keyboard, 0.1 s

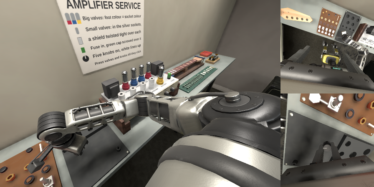R -256 448 200, -12 98 13, -97 -15 20, 24. L -351 -80 22, 0 100 0, 67 0 74, 110. Base. Head -48 38. Camera 498, 0 61 79, 100 0 0

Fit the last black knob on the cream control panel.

R> d7 w4 i2 q4 j1 x24
